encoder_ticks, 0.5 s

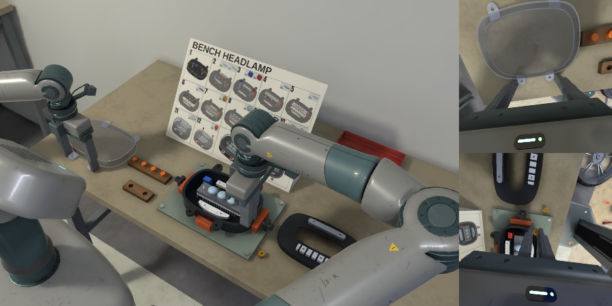R joints 112 30 -96 122 -71 85 -5, 462 -87 82, 0 -1 -100, -99 -11 0, 14. L joints 127 87 -119 137 97 -94 56, 366 431 14, 0 0 -100, 10 -99 0, 98. Torso joints 559. Camera -15 -396 840, 57 44 -70, 63 -78 2
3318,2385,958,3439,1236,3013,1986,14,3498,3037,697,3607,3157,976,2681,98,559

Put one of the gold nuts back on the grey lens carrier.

3332,2173,982,3241,1271,3017,2003,0,3499,3038,699,3608,3158,976,2682,87,559
